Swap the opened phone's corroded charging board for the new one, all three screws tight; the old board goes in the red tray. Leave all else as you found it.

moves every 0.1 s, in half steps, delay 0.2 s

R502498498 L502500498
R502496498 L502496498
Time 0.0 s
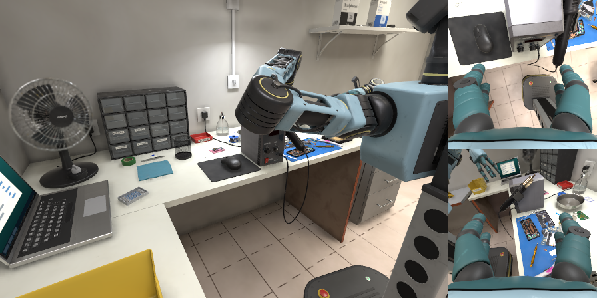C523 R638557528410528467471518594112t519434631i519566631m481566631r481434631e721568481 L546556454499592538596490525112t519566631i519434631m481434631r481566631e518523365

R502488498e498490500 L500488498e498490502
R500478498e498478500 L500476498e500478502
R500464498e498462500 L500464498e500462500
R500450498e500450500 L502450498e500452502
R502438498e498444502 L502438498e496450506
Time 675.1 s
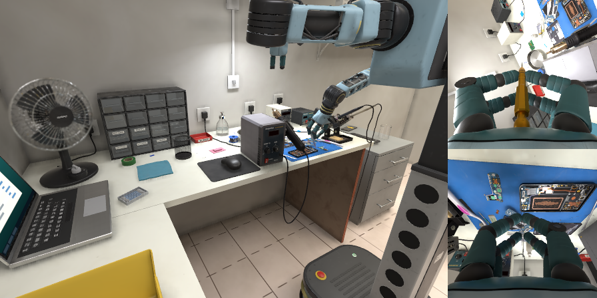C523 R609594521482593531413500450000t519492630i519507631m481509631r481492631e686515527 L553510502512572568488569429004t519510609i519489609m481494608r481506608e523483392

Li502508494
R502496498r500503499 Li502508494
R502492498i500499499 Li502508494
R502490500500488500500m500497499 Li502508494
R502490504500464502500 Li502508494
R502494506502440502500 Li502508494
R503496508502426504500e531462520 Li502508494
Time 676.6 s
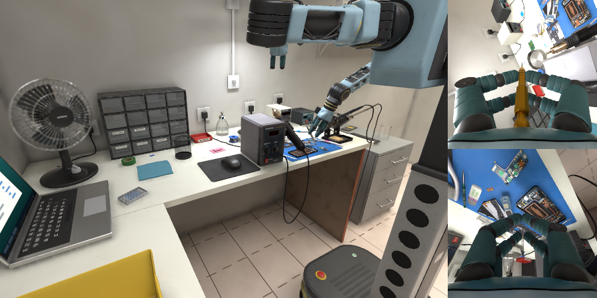C523 R610593522462592507482500402000t519492630i519507630m481509631r481492631e696502532 L553510502512572569488570429004t519510609i519489609m481494608r481506608e523483392

R515496509500418504500 Li502508494
R517498509500418504500 Li502508494
R514500507498432504500 Li502508494
R510506503498454504500 Li502508494
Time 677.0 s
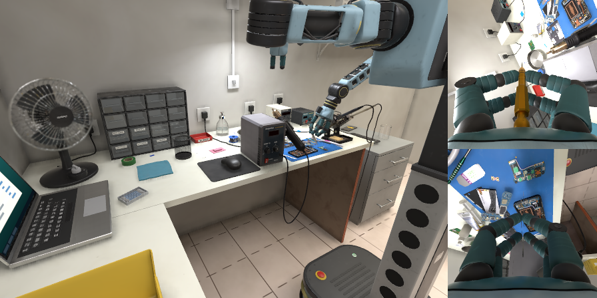C523 R611592523461591491521500402000t519492630i519507630m481509631r481492631e695497533 L553510502512572569488570429004t519510609i519489609m481494608r481506608e523483392

R506512500 Li502508494
R504514498 Li502508494
R502512498500498500500 Li502508494
R502506498 Li502508494
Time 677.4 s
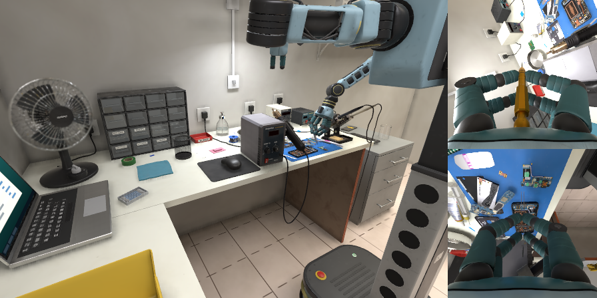C523 R613593524463591479549500413000t519492630i519507630m481509631r481492631e696498533 L553510502512572568488569429004t519510609i519489609m481494608r481506608e523483392

Li502508494
Li502508494
Li502508494
Li502508494
Li502508494
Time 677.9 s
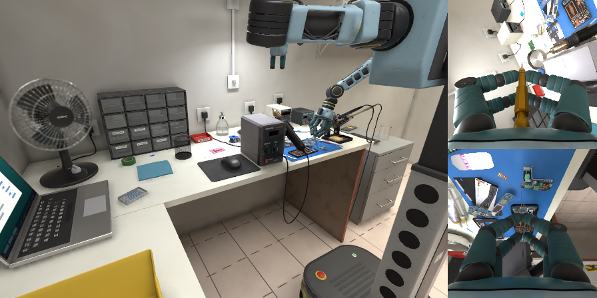C523 R613595523464591479550500413000t519492630i519507630m481509631r481492631e695500533 L553510502512572568488569429004t519510609i519489609m481494608r481506608e523483392

Li502508494
R502498500500502502500 Li502508494
R506496502496510506500 Li502508494
R512496505495518514500 Li502508494
R517498509491524519500 Li502508494
R517500509491526521500e546510493 Li502508494
R512502507493520516500e532510494 Li502508494
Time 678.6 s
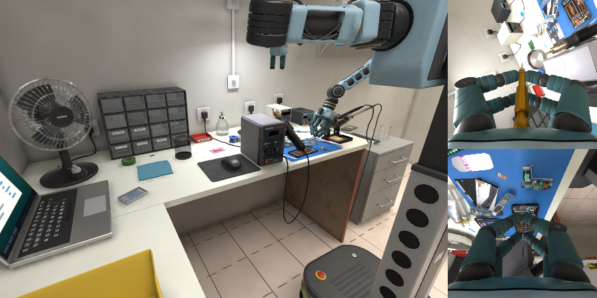C523 R613594524460589479546500411000t519492630i519507630m481509631r481492631e697500533 L553510502512572568488569429004t519510609i519489609m481494608r481506608e523483392

Re518504497 Li502508494
R504500500 Li502508494
Li502508494
Li502508494
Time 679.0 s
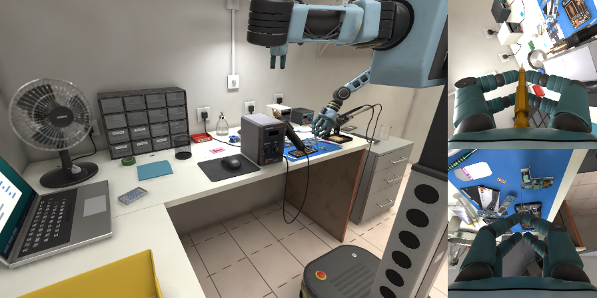C523 R615595525450584481535500406000t519492630i519507630m481509631r481492631e703501532 L553510502512572568488569429004t519510609i519489609m481494608r481506608e523483392

Li502508494
Li502508494
Li502508494
Lt500495496i502508494
Li502508494
Li502508494
R500498496 Li502508494
Li502508494
Li502508494
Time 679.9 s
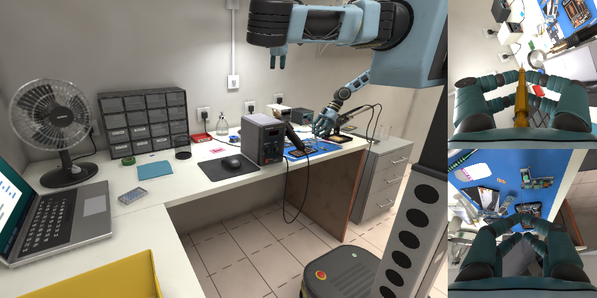C523 R615594525449584481535500406000t519492630i519507630m481509631r481492631e704501532 L553510502512572568488569429004t519510609i519489609m481494608r481506608e523483392

R502500498 Li502508494
Li502508494
Li502508494
R504498500i500499500 Li502508494
R506500502 Li502508494
R508500501m500498499 Li502508494
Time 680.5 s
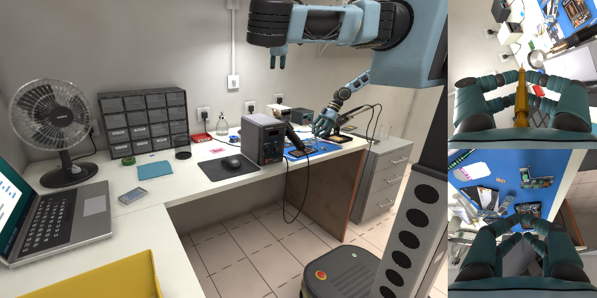C523 R615595525449584481535500406000t519492630i519507630m481509631r481492631e703501532 L553510502512572568488569429004t519510609i519489609m481494608r481506608e523483392

R508502501 Li502508494
Rr500502499 Li502508494
Li502508494
R504500500 Li502508494
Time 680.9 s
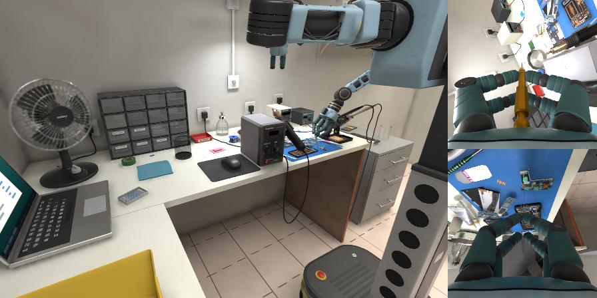C523 R616595525449584481535500406000t519492630i519507631m481509631r481492631e704501532 L553510502512572568488569429004t519510609i519489609m481494608r481506608e523483392

Li502508494
Li502508494
Li502508494
Li502508494
Li502508494
Li502508494
Li502508494
Li502508494
Li502508494
Li502508494
Li502508494
Li502508494
Li502508494
Li502508494
R502500498 Li502508494
Li502508494
R502502498 Li502508494
R502502498 Li502508494
R502502498 Li502508494
Lt500495497i502508494
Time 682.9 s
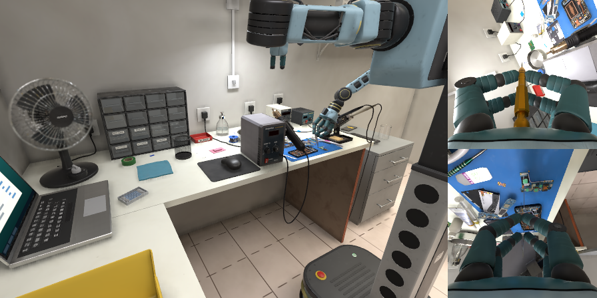C523 R616595526449584481535500406000t519492630i519507631m481509631r481492631e704502531 L553510502512572568488569429004t519510609i519489609m481494608r481506608e523483392

Li502508494
R500500498 Li502508494
Li502508494
Li502508494
Li502508494
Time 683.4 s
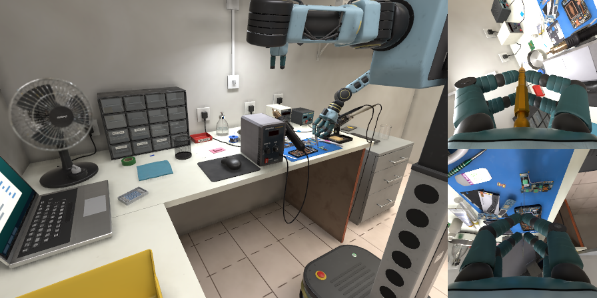C523 R616596526449584481535500406000t519492630i519507631m481509631r481492631e704502531 L553510502512572568488569429004t519510609i519489609m481494608r481506608e523483392

Li502508494
Li502508494
Li502508494
Li502508494
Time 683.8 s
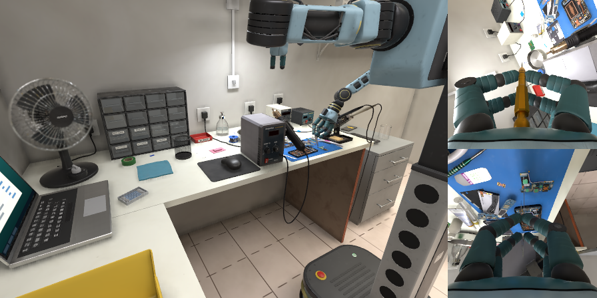C523 R616596526449584481535500406000t519492630i519507631m481509631r481492631e704502531 L553510502512572568488569429004t519510609i519489609m481494608r481506608e523483392

Li502508494
Li502508494
Li502508494
Li502508494
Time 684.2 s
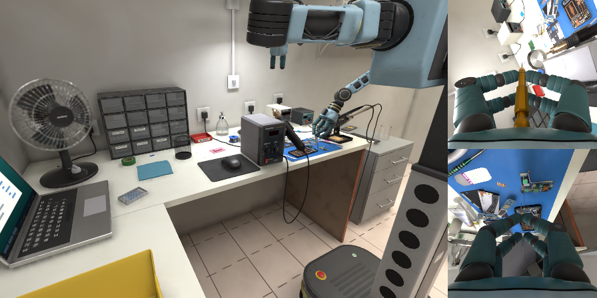C523 R616596526449584481535500406000t519492630i519507631m481509631r481492631e704502531 L553510502512572568488569429004t519510609i519489609m481494608r481506608e523483392

Li502508494
Li502508494
Li502508494
Li502508494
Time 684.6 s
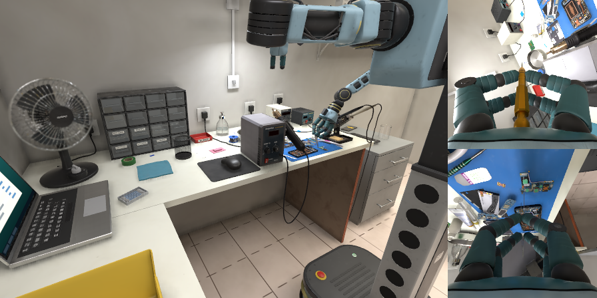C523 R616596526449584481535500406000t519492630i519507631m481509631r481492631e704502531 L553510502512572568488569429004t519510609i519489609m481494608r481506608e523483392

Li502508494
Li502508494
Li502508494
Li502508494
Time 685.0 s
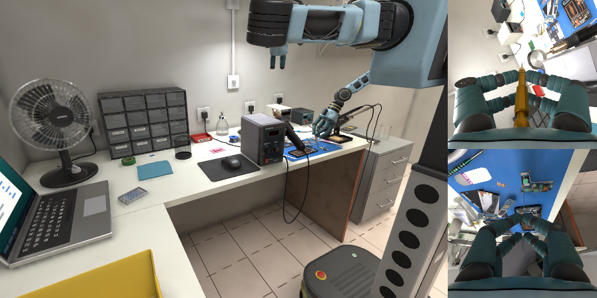C523 R616596526449584481535500406000t519492630i519507631m481509631r481492631e704502531 L553510502512572568488569429004t519510609i519489609m481494608r481506608e523483392

Li502508494
Li502508494
Li502508494
Li502508494
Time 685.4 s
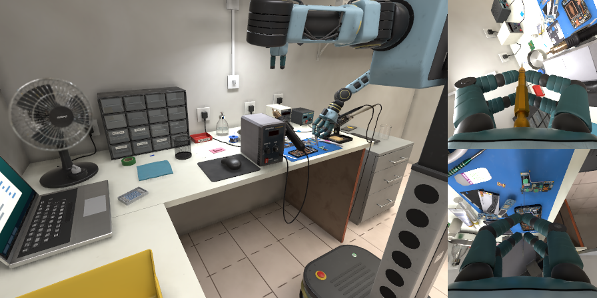C523 R616596526449584481535500406000t519492630i519507631m481509631r481492631e704502531 L553510502512572568488569429004t519510609i519489609m481494608r481506608e523483392

Li502508494
Li502508494
Li502508494
Li502508494
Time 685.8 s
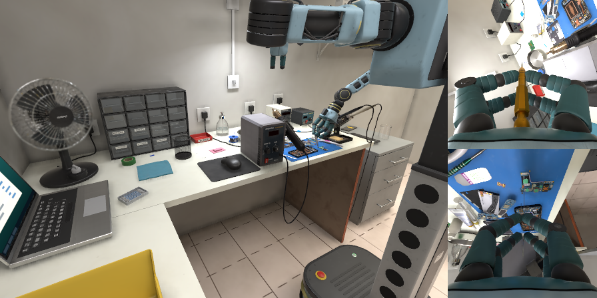C523 R616596526449584481535500406000t519492630i519507631m481509631r481492631e704502531 L553510502512572568488569429004t519510609i519489609m481494608r481506608e523483392

Li502508494
Li502508494
Li502508494
Li502508494
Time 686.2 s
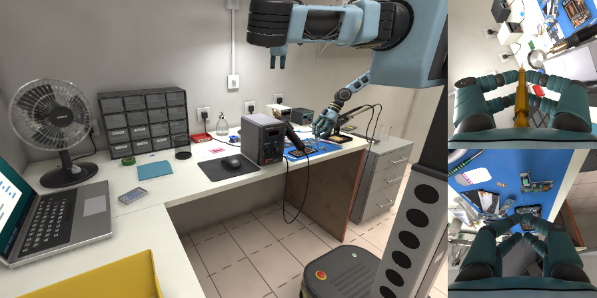C523 R616596526449584481535500406000t519492630i519507631m481509631r481492631e704502531 L553510502512572568488569429004t519510609i519489609m481494608r481506608e523483392

Li502508494
Li502508494
Li502508494
Li502508494
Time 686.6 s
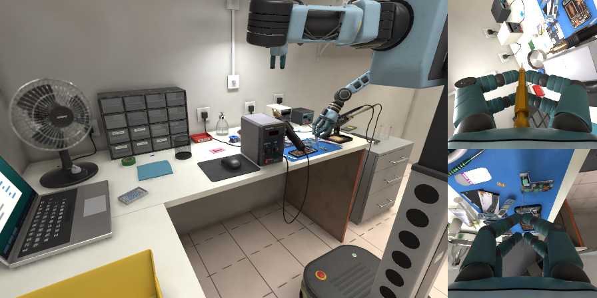C523 R616596526449584481535500406000t519492630i519507631m481509631r481492631e704502531 L553510502512572568488569429004t519510609i519489609m481494608r481506608e523483392

R502498498 Li502508494
Li502508494
R500498498 Li502508494
Li502508494
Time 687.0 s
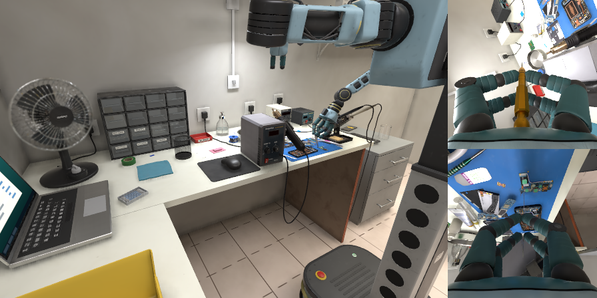C523 R616596525449584481535500406000t519492630i519507631m481509631r481492631e704502531 L553510502512572568488569429004t519510609i519489609m481494608r481506608e523483392

Li502508494
R500500498 Li502508494
Li502508494
Li502508494
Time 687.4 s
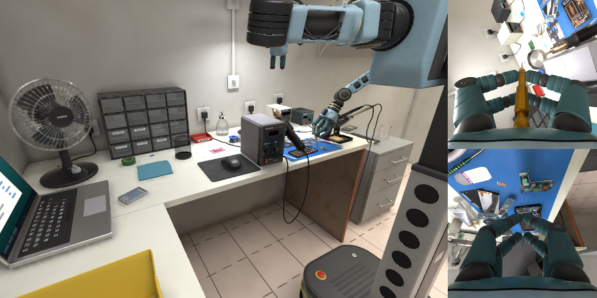C523 R616596525449584481535500406000t519492630i519507631m481509631r481492631e704502531 L553510502512572568488569429004t519510609i519489609m481494608r481506608e523483392

Li502508494
Li502508494
Li502508494
Li502508494
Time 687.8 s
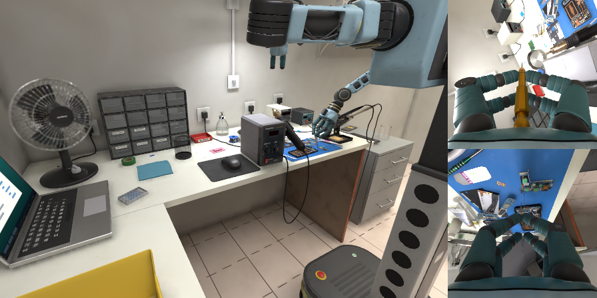C523 R616596525449584481535500406000t519492630i519507631m481509631r481492631e704502531 L553510502512572568488569429004t519510609i519489609m481494608r481506608e523483392

Li502508494
Li502508494
Lt500495496i502508494
Li502508494
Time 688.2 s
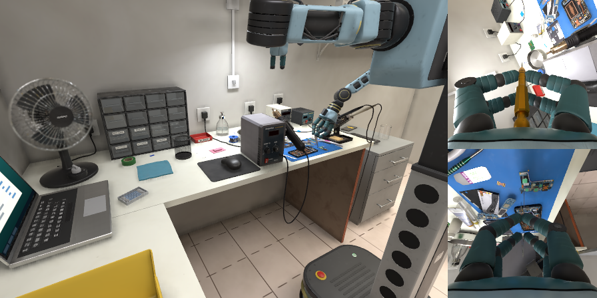C523 R616596525449584481535500406000t519492630i519507631m481509631r481492631e704502531 L553510502512572568488569429004t519510609i519489609m481494608r481506608e523483392

Li502508494
Li502508494
R502498498 Li502508494
R502496498 Li502508494
R502494498 Li502508494
Li502508494
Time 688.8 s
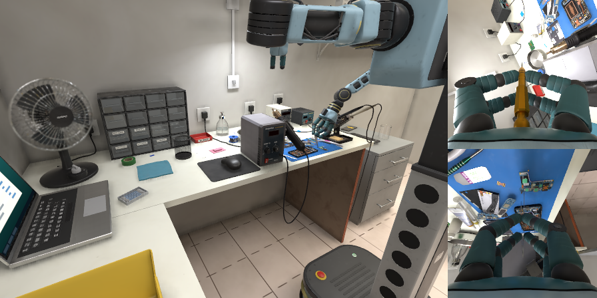C523 R616596525449584481535500406000t519492630i519507631m481509631r481492631e704502531 L553510502512572568488569429004t519510609i519489609m481494608r481506608e523483392

R500496498 Li502508494
R498496496 Li502508494
Li502508494
R498498496 Li502508494
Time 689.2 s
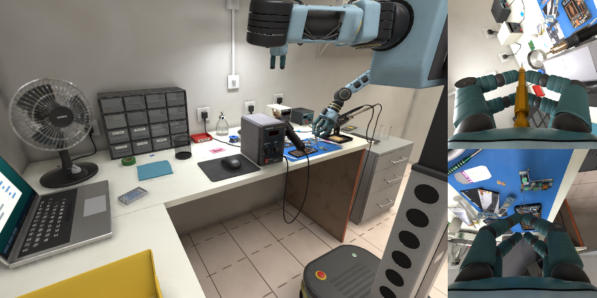C523 R616595525449584481535500406000t519492630i519507631m481509631r481492631e704502532 L553510502512572568488569429004t519510609i519489609m481494608r481506608e523483392

Li502508494
Li502508494
Li502508494
Li502508494
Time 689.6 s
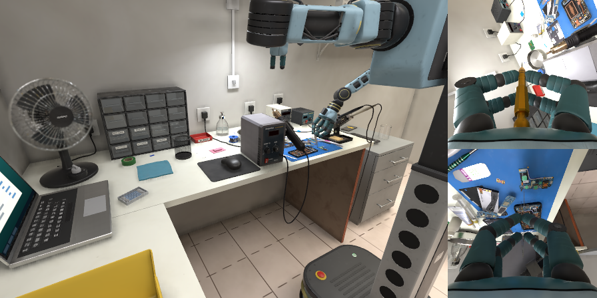C523 R615595525449584481535500406000t519492630i519507631m481509631r481492631e703502532 L553510502512572568488569429004t519510609i519489609m481494608r481506608e523483392

Li502508494
Li502508494
Li502508494
Li502508494
Li502508494
Li502508494
Li502508494
Li502508494
Li502508494
Li502508494
R502498500 Li502508494
R502498502 Li502508494
Li502508494
R502500500 Li502508494
Li502508494
Li502508494
Li502508494
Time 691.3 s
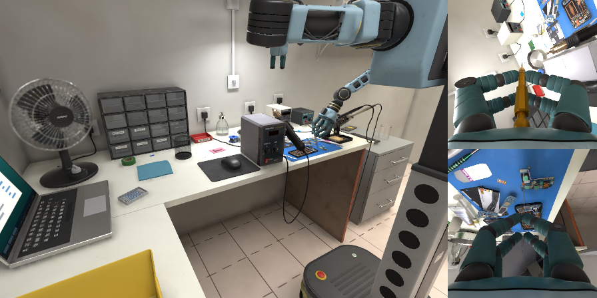C523 R615595525449584481535500406000t519492630i519507631m481509631r481492631e704502532 L553510502512572568488569429004t519510609i519489609m481494608r481506608e523483392

Li502508494
Li502508494
Lt500495497i502508494
Li502508494
Li502508494
Li502508494
Li502508494
Li502508494
Li502508494
Li502508494
Li502508494
Li502508494
R500500500 Li502508494
Li502508494
R502502500 Li502508494
Li502508494
Li502508494
R502500500 Li502508494
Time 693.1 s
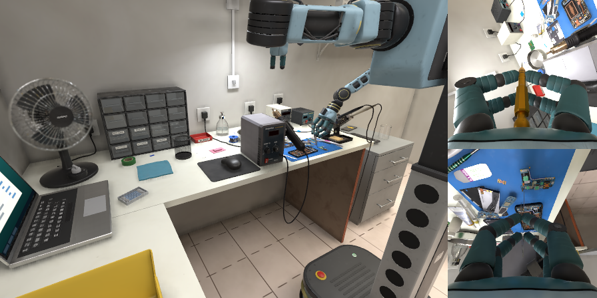C523 R615595526449584481535500406000t519492630i519507631m481509631r481492631e703502532 L553510502512572568488569429004t519510609i519489609m481494608r481506608e523483392

Li502508494
Li502508494
R502500498 Li502508494
Li502508494
Li502508494
Li502508494
Li502508494
Li502508494
Li502508494
Li502508494
Li502508494
Li502508494
Li502508494
Li502508494
Li502508494
R502498500 Li502508494
R502496500 Li502508494
R502498500 Li502508494
Li502508494
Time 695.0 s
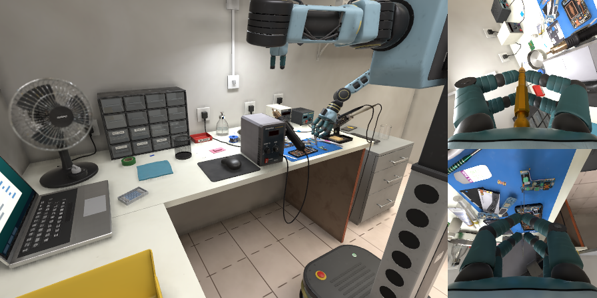C523 R615596526449584481535500406000t519492630i519507631m481509631r481492631e704502531 L553510502512572568488569429004t519510609i519489609m481494608r481506608e523483392

R502500498 Li502508494
R502500498 Li502508494
Li502508494
Li502508494
Li502508494
Li502508494
Li502508494
Li502508494
Li502508494
Li502508494
Li502508494
Li502508494
Li502508494
Li502508494
Rm500497499r500503499 Li502508494
Rt500501500i500498499 Li502508494
Li502508494
Li502508494
Rr500503499 Lt500495496i502508494
Li502508494
Li502508494
Li502508494
Li502508494
Li502508494
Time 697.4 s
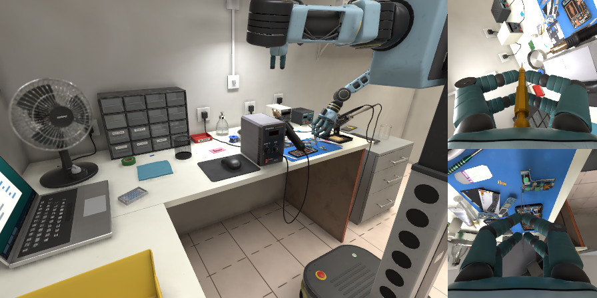C523 R615596526449584481535500406000t519492631i519506630m481509631r481492631e704502531 L553510502512572568488569429004t519510609i519489609m481494608r481506608e523483392

Li502508494
Rt500504498i500494498m500492497r500508497 Li502508494
Rt500505498i500492497m500490496r500510496 Li502508494
Rt500505498 Li502508494
Rt500502499i500498499m500496498r500504498 Li502508494
Ri500498499 Li502508494
Li502508494
Li502508494
Li502508494
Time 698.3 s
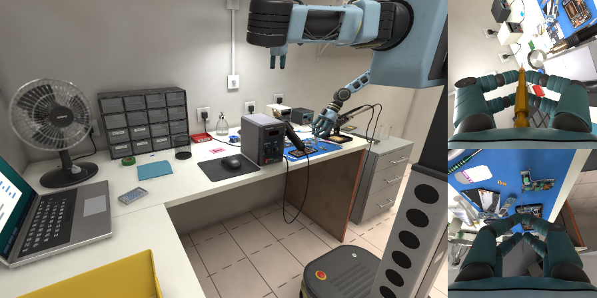C523 R615596526449584481535500406000t519493630i519506630m481509631r481493631e704502531 L553510502512572568488569429004t519510609i519489609m481494608r481506608e523483392

Li502508494
Li502508494
Li502508494
R502498498 Li502508494
R502496498 Li502508494
Li502508494
R502494498 Li502508494
R500490498 Li502508494
R498488498 Li502508494
R498486496 Li502508494
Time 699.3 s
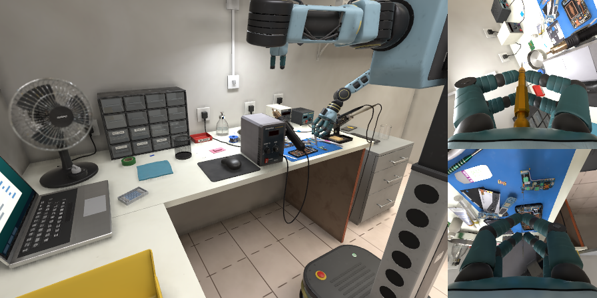C523 R615595526449584481535500406000t519493630i519506630m481509631r481493631e704502531 L553510502512572568488569429004t519510609i519489609m481494608r481506608e523483392

R498486496 Li502508494
Li502508494
Li502508494
Li502508494
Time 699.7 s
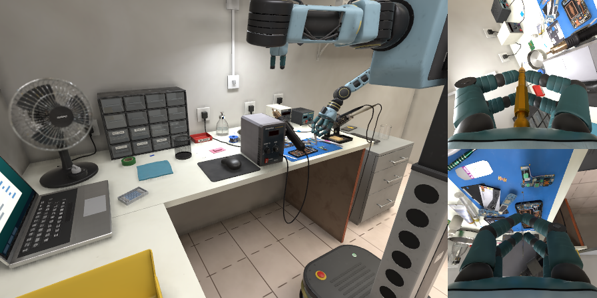C523 R615593525449584481535500406000t519493630i519506630m481509631r481493631e704501532 L553510502512572568488569429004t519510609i519489609m481494608r481506608e523483392

Li502508494
Li502508494
Li502508494
R498496494502494496500 Li502508494
R487492489505482488500 Li502508494
R479488481509470481500e442484508 Lt500495497i502508494
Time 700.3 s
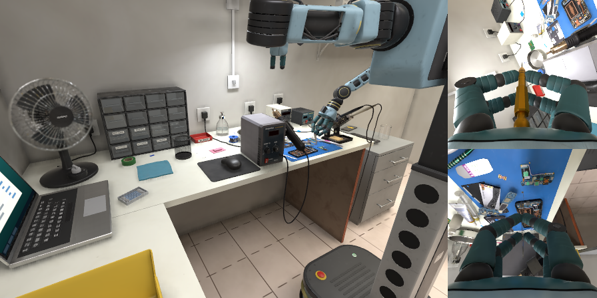C523 R615593525449584481535500406000t519493630i519506630m481509631r481493631e704501532 L553510502512572568488569429004t519510609i519489609m481494608r481506608e523483392

R472490476513462477500e426478509 Li502508494
R472492472514460475500 Li502508494
R474496472516460475500 Li502508494
R476496469517460477500 Li502508494
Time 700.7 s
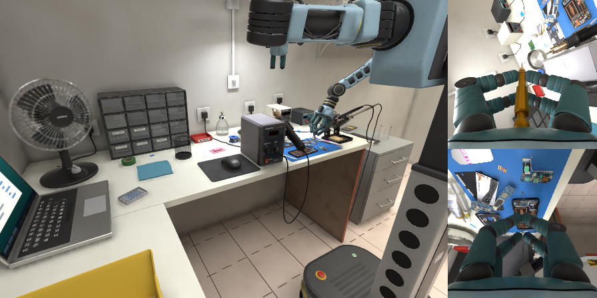C523 R611592522463590478552500414000t519493630i519506630m481509631r481493631e694498533 L553510502512572568488569429004t519510609i519489609m481494608r481506608e523483392

R480500467519458477500 Li502508494
R480500467519458479500 Li502508494
R482504467521458481500 Li502508494
R484506467523460482500 Li502508494
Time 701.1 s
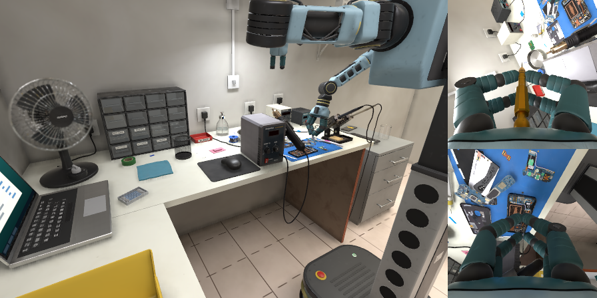C523 R607592517480596480570500428000t519493630i519506630m481509631r481493631e682496532 L553510502512572568488569429004t519510609i519489609m481494608r481506608e523484392

R488508465523460482500 Li502508494
R490510465525460484500e430488476 Li502508494
R494512464525460484500e428490473 Li502508494
R494514464525460486500 Li502508494
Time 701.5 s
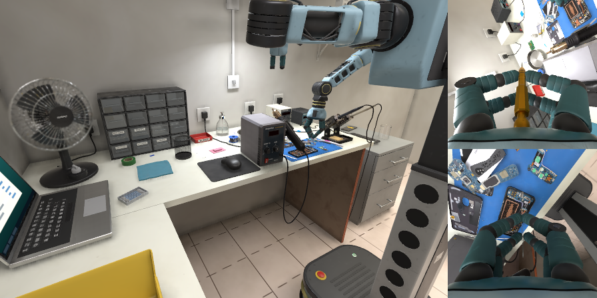C523 R605593512493599489584500445000t519493630i519506630m481509631r481493631e671495530 L553510502512572568488569429004t519510609i519489609m481494608r481506608e523484392

R496516464525460488500 Li502508494
R500518466527460490500 Li502508494
R502520468528458492500e454514471 Li502508494
R504522468528458492500e462520472 Li502508494
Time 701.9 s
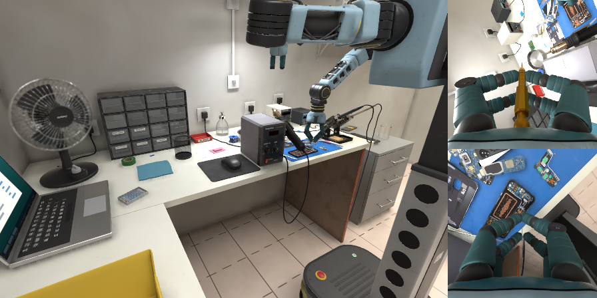C523 R604596507501600503594500465000t519493630i519506630m481509631r481493631e661494525 L553510502512572568488569429004t519510609i519489609m481494608r481506608e523483392

R506526468528458494500e466526472 Li502508494
R506522474524466496500e472526476 Li502508494
R503514484516478499500e485518485 Li502508494
Li502508494
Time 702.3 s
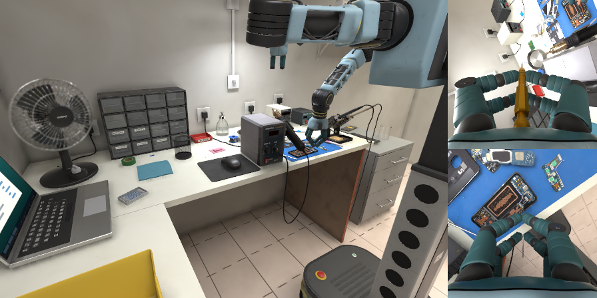C523 R605600503503598518599500487000t519493630i519506630m481509631r481493631e655497521 L553510502512572568488569429004t519510609i519489609m481494608r481506608e523483392

Li502508494
Li502508494
Li502508494
Li502508494
Li502508494
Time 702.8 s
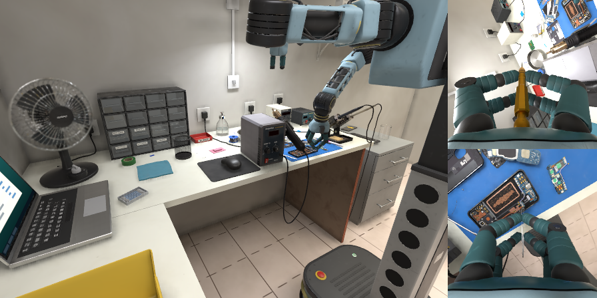C523 R605601502502598521600500492000t519493630i519506630m481509631r481493631e655498520 L553510502512572568488569429004t519510609i519489609m481494608r481506608e523483392

Li502508494
Li502508494
R504500500 Li502508494
R506500500 Li502508494
Li502508494
Li502508494
Li502508494
Li502508494
Li502508494
Li502508494
R502500504 Li502508494
R503500508 Li502508494
R503500512 Li502508494
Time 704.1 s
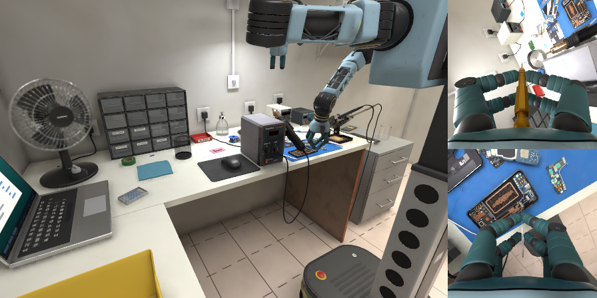C523 R605601502502598521600500491000t519493630i519506630m481509631r481493631e655498520 L553510502512572568488569429004t519510609i519489609m481494608r481506608e523483392

R505500510e510510505 Li502508494
R505500508e512516505 Li502508494
R504502504e512522503 Li502508494
Li502508494
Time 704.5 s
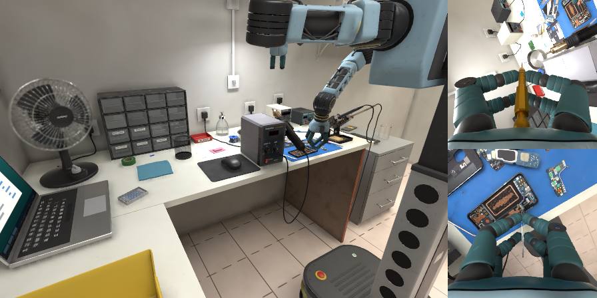C523 R605601504502598521600500492000t519493630i519506630m481509631r481493631e656499521 L553510502512572568488569429004t519510609i519489609m481494608r481506608e523483392

Li502508494
Li502508494
Li502508494
Li502508494
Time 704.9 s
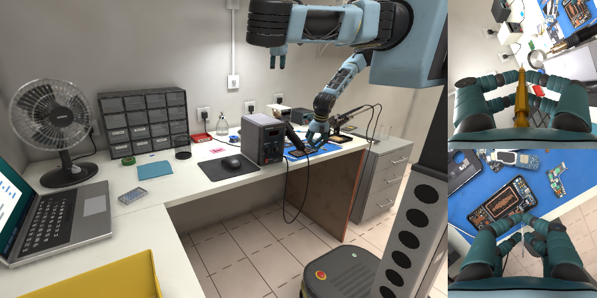C523 R605601504502598521600500492000t519493630i519506630m481509631r481493631e657501521 L553510502512572568488570429004t519510609i519489609m481494608r481506608e523483392

Li502508494
Li502508494
Li502508494
Li502508494
Li502508494
Li502508494
Lt500495496i502508494
Li502508494
Li502508494
Li502508494
Li502508494
Li502508494
Li502508494
Li502508494
Li502508494
Li502508494
Li502508494
Li502508494
Li502508494
R502498498 Li502508494
Li502508494
Li502508494
Li502508494
Li502508494
Li502508494
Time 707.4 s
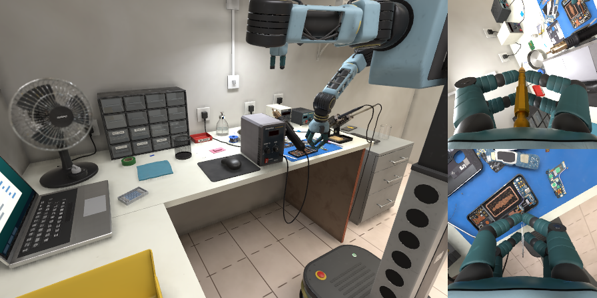C523 R605601504502598521600500492000t519493630i519506630m481509631r481493631e657501521 L553510502512572568488569429004t519510609i519489609m481494608r481506608e523483392

Li502508494
Li502508494
Li502508494
Li502508494
Li502508494
Li502508494
Li502508494
Li502508494
Li502508494
Li502508494
Li502508494
Li502508494
Li502508494
Li502508494
Li502508494
Lt500495497i502508494
Li502508494
Li502508494
Li502508494
Li502508494
Li502508494
Li502508494
Li502508494
Li502508494
Li502508494
Li502508494
Li502508494
Li502508494
R502496498 Li502508494
Li502508494
R502496496 Li502508494
Li502508494
R502500500 Li502508494
Li502508494
R504502502 Li502508494
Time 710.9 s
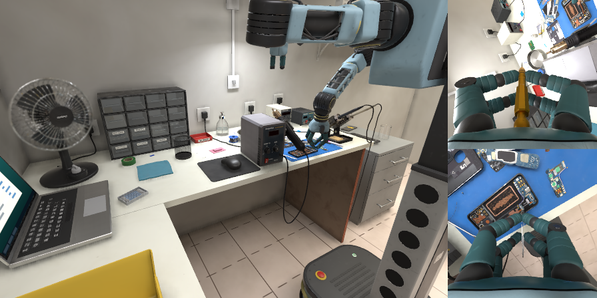C523 R605601504502598521600500492000t519493630i519506630m481509631r481493631e657500521 L553510502512572568488570429004t519510609i519489609m481494608r481506608e523483392

Li502508494
Li502508494
Li502508494
Li502508494
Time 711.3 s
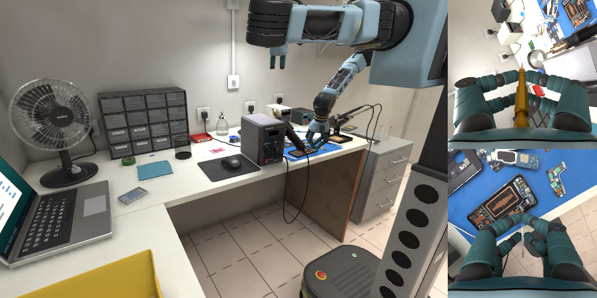C523 R605601504502598521600500492000t519493630i519506630m481509631r481493631e657501521 L553510502512572568488569429004t519510609i519489609m481494608r481506608e523483392

Li502508494
Li502508494
Li502508494
Li502508494
Li502508494
Li502508494
Li502508494
Li502508494
Li502508494
Li502508494
Li502508494
Li502508494
Li502508494
R502500500 Li502508494
Li502508494
Li502508494
R502498500 Li502508494
Li502508494
Li502508494
Li502508494
Li502508494
Li502508494
Li502508494
Li502508494
Li502508494
Li502508494
Li502508494
Li502508494
Li502508494
Li502508494
R502500500 Li502508494
Lt500495496i502508494
R502502500 Li502508494
Li502508494
Li502508494
Li502508494
